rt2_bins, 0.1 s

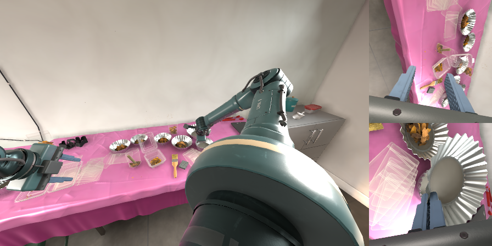R 324 -669 173, 28 -53 -80, 38 -70 60, 2. L 546 -122 299, 26 -53 -81, 35 -73 59, 50. Camera 76 -77 634, 45 -74 -49, -85 -52 0

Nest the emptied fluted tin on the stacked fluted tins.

0 125 120 124 128 129 122 255 128 128 128 128 128 128 140
